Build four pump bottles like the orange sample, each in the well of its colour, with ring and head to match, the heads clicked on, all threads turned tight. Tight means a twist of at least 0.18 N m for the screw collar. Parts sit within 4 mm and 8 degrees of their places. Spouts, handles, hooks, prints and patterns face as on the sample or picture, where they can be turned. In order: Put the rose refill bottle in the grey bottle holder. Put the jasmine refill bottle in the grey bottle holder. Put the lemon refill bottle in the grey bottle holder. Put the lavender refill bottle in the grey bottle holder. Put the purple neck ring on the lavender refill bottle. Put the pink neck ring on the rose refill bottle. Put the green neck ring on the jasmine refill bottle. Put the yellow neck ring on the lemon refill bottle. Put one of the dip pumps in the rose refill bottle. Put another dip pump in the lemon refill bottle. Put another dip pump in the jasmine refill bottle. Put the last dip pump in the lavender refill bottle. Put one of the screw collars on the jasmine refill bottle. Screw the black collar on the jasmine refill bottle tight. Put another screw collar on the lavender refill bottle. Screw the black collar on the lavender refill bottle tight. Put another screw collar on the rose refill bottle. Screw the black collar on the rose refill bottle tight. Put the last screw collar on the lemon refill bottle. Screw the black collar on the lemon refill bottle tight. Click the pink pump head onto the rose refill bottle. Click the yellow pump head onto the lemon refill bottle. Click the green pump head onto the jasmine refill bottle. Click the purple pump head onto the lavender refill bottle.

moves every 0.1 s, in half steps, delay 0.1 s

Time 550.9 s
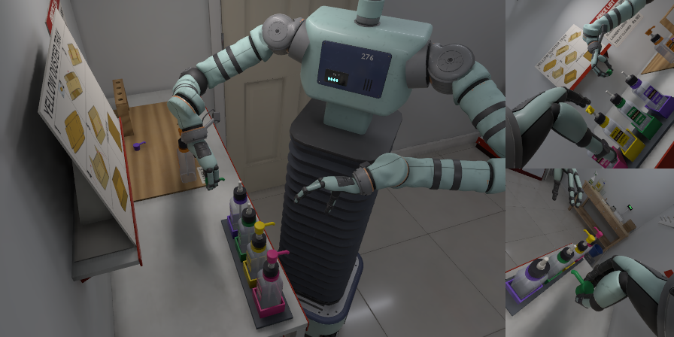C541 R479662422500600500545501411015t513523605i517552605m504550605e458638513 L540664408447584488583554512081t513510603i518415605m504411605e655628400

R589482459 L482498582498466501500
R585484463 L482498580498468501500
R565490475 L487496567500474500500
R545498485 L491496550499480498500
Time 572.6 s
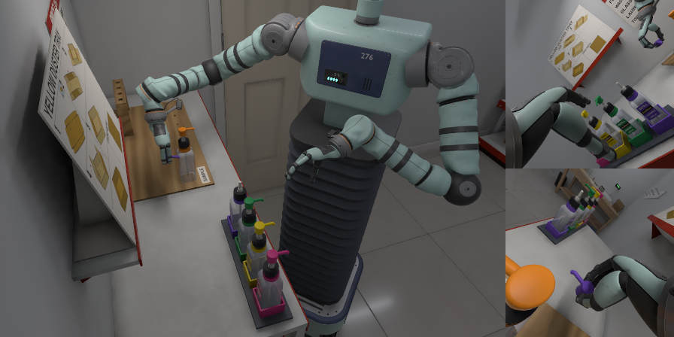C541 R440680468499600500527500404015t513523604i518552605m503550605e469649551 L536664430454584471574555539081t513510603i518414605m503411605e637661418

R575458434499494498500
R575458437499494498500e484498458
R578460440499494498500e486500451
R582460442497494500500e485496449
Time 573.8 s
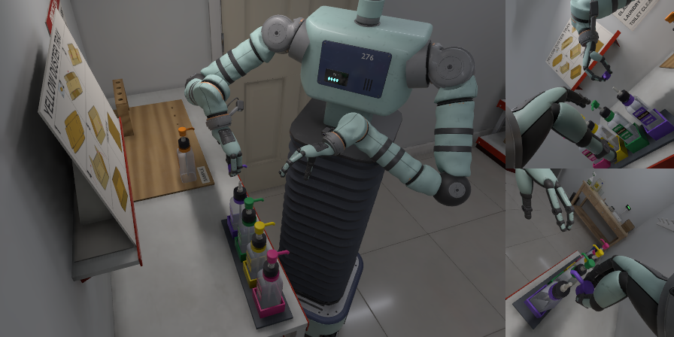C541 R492659432500600500542500409015t513523604i518552605m503550605e461645517 L531664434453584471574555539081t513510603i518414605m503411605e632664420

R517500495 L480496520
hold
R504496502
hold
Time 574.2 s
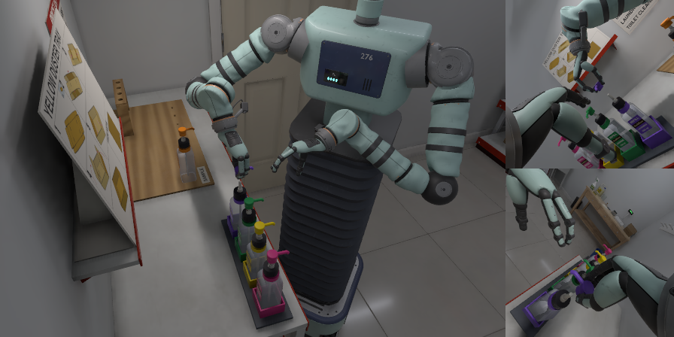C541 R495659431501600499545499411015t513523604i518552605m503550605e462646513 L527664437453584472575555538081t513510603i518414605m503411605e626665423

hold
hold
R504510502500502503500 L482502510500502500500
R505522503498502507500 L462504517
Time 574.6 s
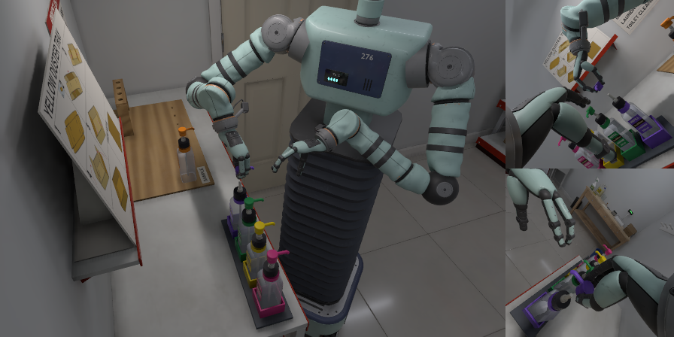C541 R495660430500600499545499411015t513523604i518552605m503550605e462646513 L527664437453584472575555538081t513510603i518414605m503411605e626665423

R503524503 L445506519500502500500e447496506
R501522504 L435508514
R501518502 L443504502
R503512500 L458502492
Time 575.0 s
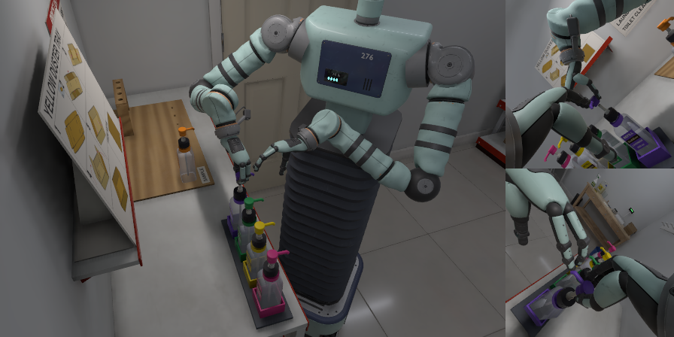C541 R496666431498600499545500411015t513523604i518552605m503550605e464649515 L514667440453584472575554537081t513510603i518414605m503411605e615665425

L471500488
L479498489500502503500
L486502491
L489508494
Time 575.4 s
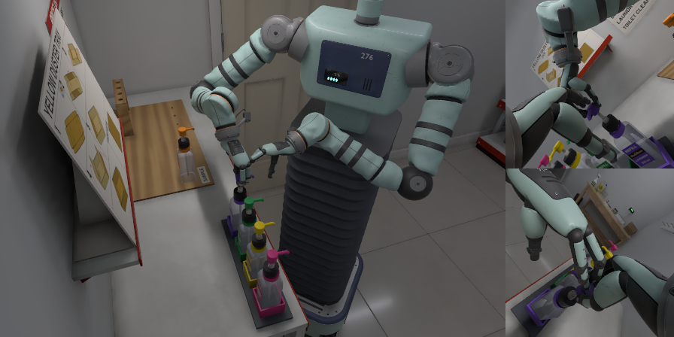C541 R496667431498600499545500411015t513523604i518552605m503550605e465650515 L507667438452583473575555537081t513510603i518414605m503411605e609663424

R501504502 L495512497
R501508502 L500516500e502498496
R504508502 L504518502i500496499
R503510500 L506518500
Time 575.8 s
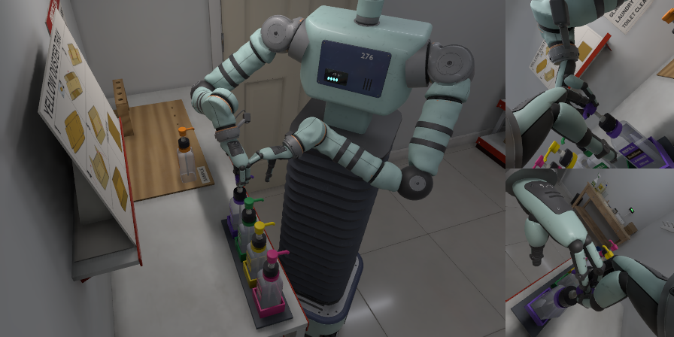C541 R496668431498600498545500411015t512523604i518551605m503550605e465651516 L505670438452583472575556536081t513510603i518412604m503410605e609662424

R503512500 L504520499
R503512500 L502524499
R501510502 L500526500m500505501
R500508500 L502526499i500504502
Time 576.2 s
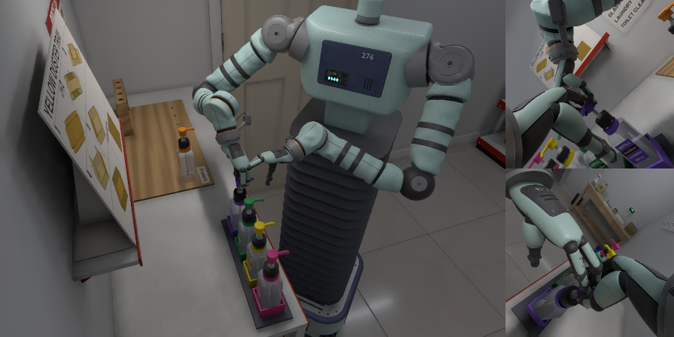C541 R496670431498600498545499411015t511523604i518551605m503550605e466652516 L506674438450582472574557536081t513510603i518406602m503405604e610663424

Rt504512497i499493498 Li500507503m501509503
L500516497i500509503m501512503
Li500511504m501514504
Li500512505m501516504
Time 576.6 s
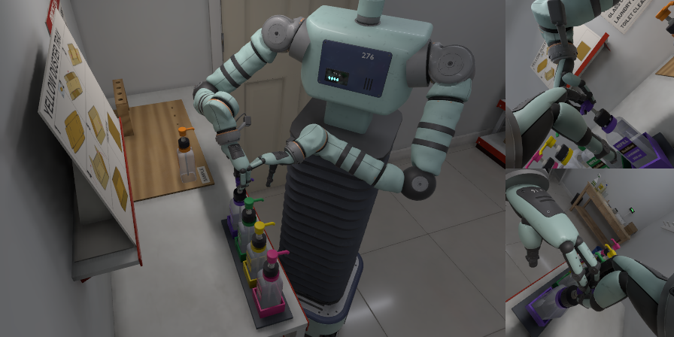C541 R496670431497600498545499411015t512523604i518551605m503550605e467652516 L506675438449581471573558536081t513511603i518404601m503402603e611664425

Li500512505m501516504
Li500513505m501517504
R503498500 L500518497i500514504m501518503
L500524497i500513504m501518503
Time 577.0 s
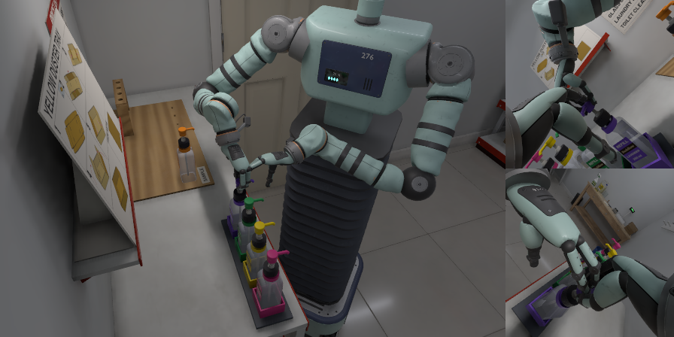C541 R496671431498600498545500411015t513523605i518551605m503550605e467653517 L506675438449581471573558536081t513511603i518407603m503405604e611664425

Li500514504m501519503
Li500515505m501521503
Li500516505m501522503
L499522496i500517505m501523503
Rt501510497i499494498m501497499 L499520496i500518505m501524503
R499496498t500504499i500498499m500499499 L496508495m501525503
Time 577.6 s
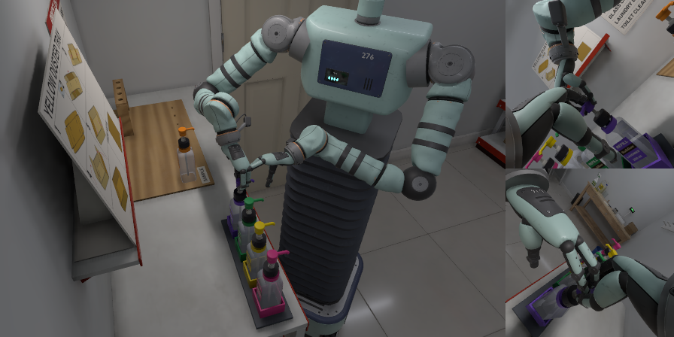C541 R496671431498600498545500411015t513523605i518551605m503550605e467653517 L506675438448580471573559535081t513510603i518407603m503405604e611664425

R499492498t500499500i500501500m500501500 L495494494i499518505m500525502e485490492
R499488498t500499500i500501500 L496482495i499516504m500524501e484488490
R500486500t500498500i500501500m500502500 L502474499
R503488500t500498500i500502500m500503500 L511474504i499507501m500513500
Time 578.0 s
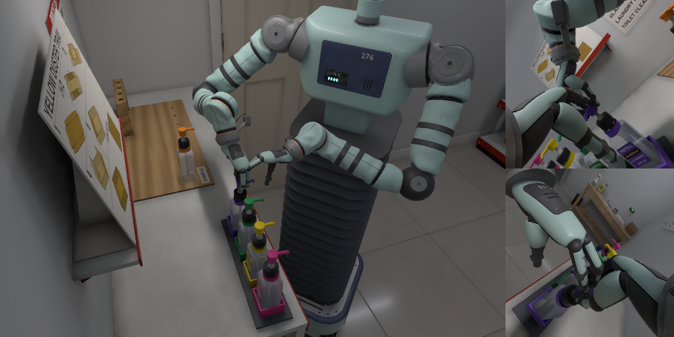C541 R496670431498600498545500411018t514521605i518553605m503551605e466652516 L505672437450582472574557536080t513510603i518418607m504418606e609663423

Rt500495500i500505500m500507500 L523476511i500501500m500504500
R505496503t499495500i500507500m500509501 L543478518i500490498m500494501
R503498503t499497500i500505500m500507500 L560480520i500487497m500484500
Rt499500500 L569484509i500488497m500483499e550508496
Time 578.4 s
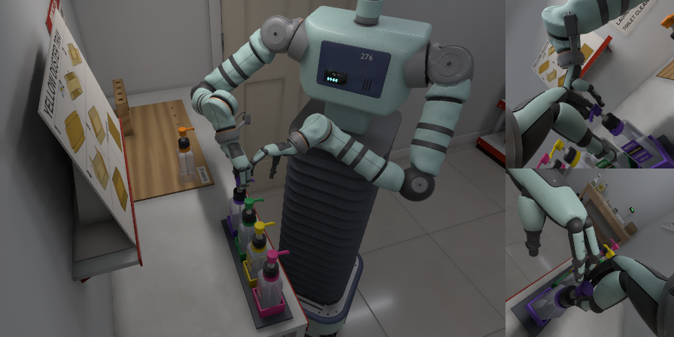C541 R495669431498600499545500411027t513517605i518558606m503557605e466651516 L510667439452583473575555536072t513510603i518423607m504428606e612664424

Re504506499 L573486495m500487498e558500487
R501498502 L563490484e556498485
Rt500501500 L549494483e545496487
R501496502500502500500 L527494492
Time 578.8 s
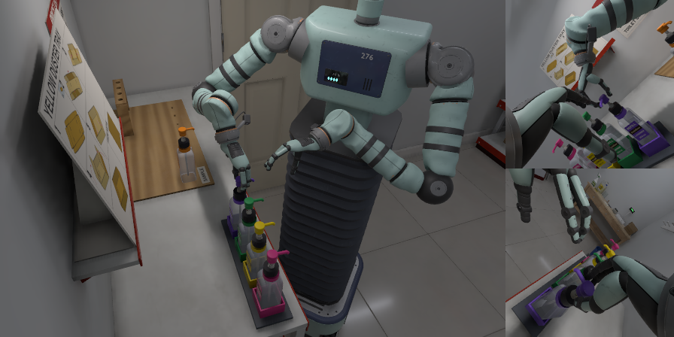C541 R495669431498600499545500411031t512517605i518560606m503560605e466652516 L524665439452583473575555536081t513510603i518411604m504411605e624665422

hold
L503498500
hold
hold
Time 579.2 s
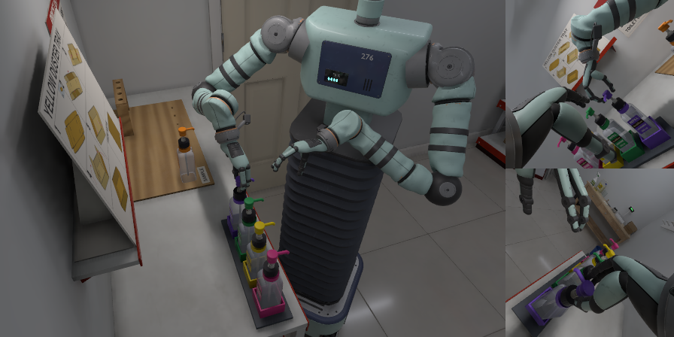C541 R495669431498600499544500410030t512518605i518560606m503560605e466652516 L528664437452583473575555536081t513510603i518411604m504410605e627664421

hold
hold
L503498500
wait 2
R501496502t500503500i500497500m501498500
Rt500506500i500494500m501495500
R501496502
R501494502t500505500i500494500m500495500
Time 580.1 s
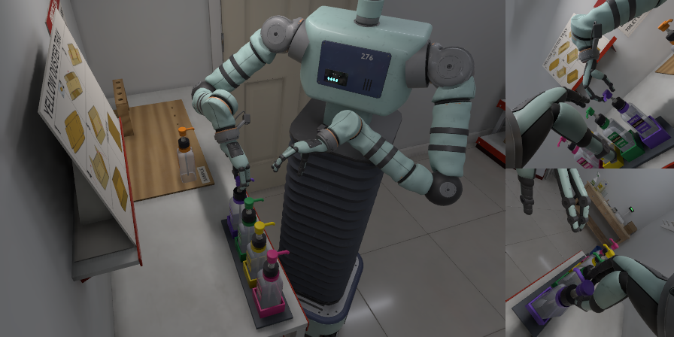C541 R495669431498600499544500410026t513520605i518558606m504559605e466652516 L528664437452583473575555537081t513510603i518411604m504410605e627664421

Rt500505500i500494500m500495500
R503496500500498500500t500500499i500499500
R503498500500488500500m500495500
R503498500500480500500t500500499m500495500
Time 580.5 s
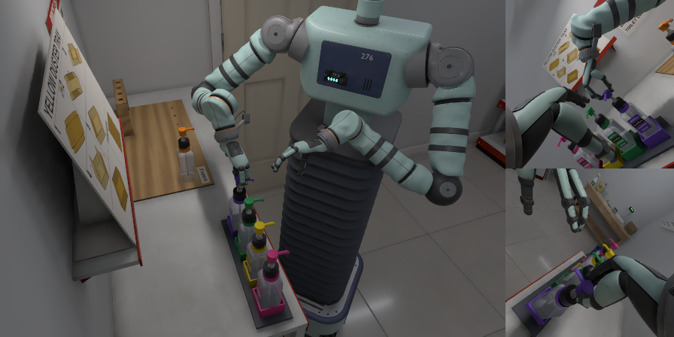C541 R495668431498600499545500410018t512523605i518554606m504553605e466652516 L528664437452583473575555537081t513510603i518411604m504410605e627664421

R503496503500476500500m500495500
R503496503500474500500t500505499i500495498m500500499
R503496500500476500500t501515496i499489497m500498498
R503496500500478500500t502523493i499484495m500495497
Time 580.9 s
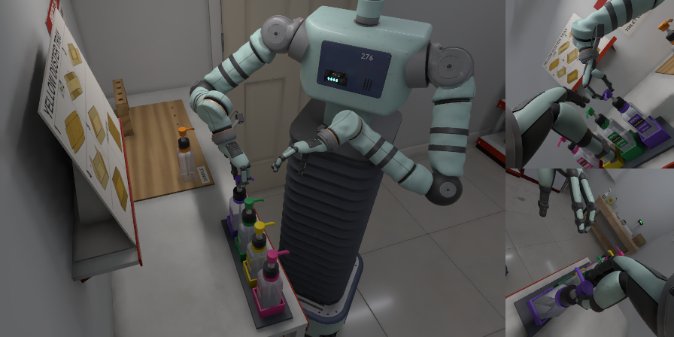C541 R495668431498600498560500420018t513522604i518554606m504550606e465650515 L528664437452583473575555537081t513510603i518411604m504410605e627664421

R501496502500486500500t501521493i499486495
Rt500515495i500488496m500496498
hold
hold
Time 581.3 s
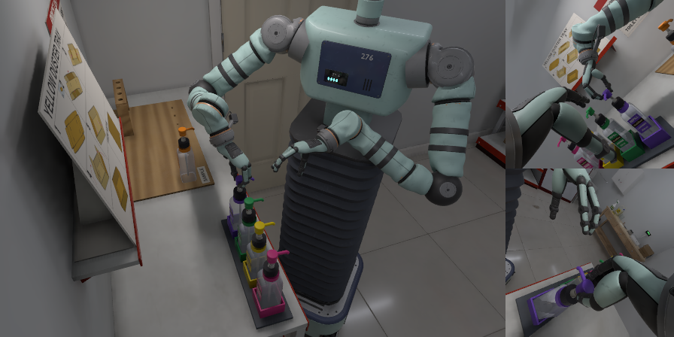C541 R495668431499600498568499427014t514525604i517553606m503550605e464649514 L528664437452583473575555537081t513510603i518411604m504410605e627664421

Rt500517494i499486495m500496498
Rt500519493i499485494m501495498
R503496503t501522492i499483493m501494497
hold
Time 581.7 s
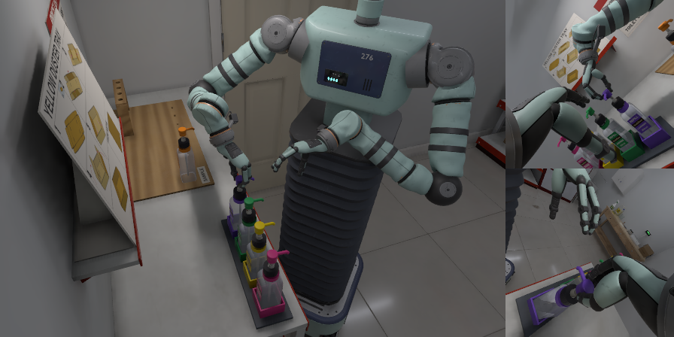C541 R495668431499600498568499426014t513525604i518553605m503549604e464649514 L528664437452583473575555537081t513510603i518411604m504410605e627664421

hold
Rt500517495i498488496m500496499
Rt500506499i499496499m500499500
Rt500499500i500501500m500501500
Rt500499500i500501500
Rt500498500i500502500m500502500
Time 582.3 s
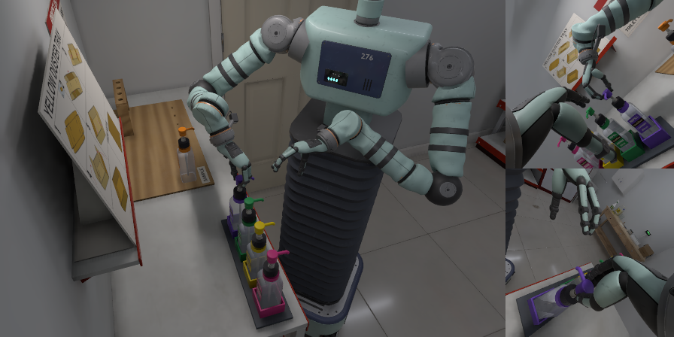C541 R495668431499600498568499426016t514524604i519553606m504550605e464649514 L528664437452583473575555537081t513510603i518411604m504410605e627664421

Rt500498500i500502500m500502500
Rt500495500i500506500m500508500
Rt499495500m500508500
Rm500507500
Rt499499500i499502499
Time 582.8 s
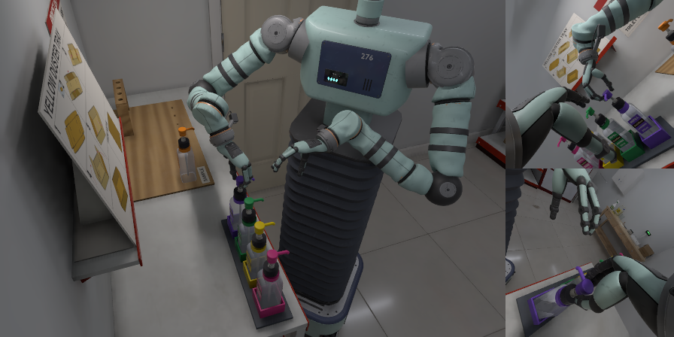C541 R495668431499600498568499426026t513519604i519559606m504557605e464649514 L528664437452583473575555537081t513510603i518411604m504410605e627664421

hold
hold
hold
R504478502t500497500i500503500m500503500e498494494
R504454505t500491500i500508500m500509500e488480489
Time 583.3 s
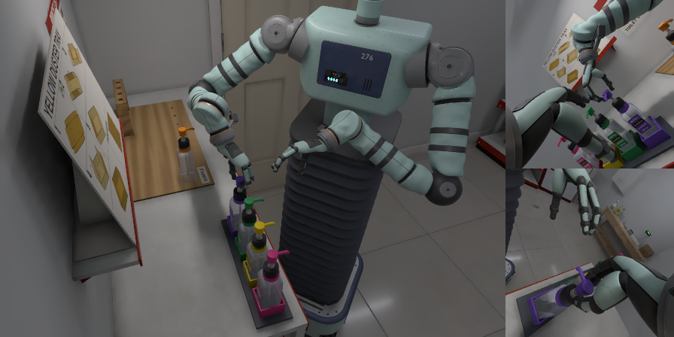C541 R495668431499600498568499426030t512518604i518561605m504560605e464649514 L528664437452583473575555537081t513510603i518411604m504410605e627664421

R508436512t500486500i500514500m500514500e478464490
R513428521t500483500i500517500m500517500e472456495
R518428530t500487500m500513500e473454502
R520434535i500507500e477458507
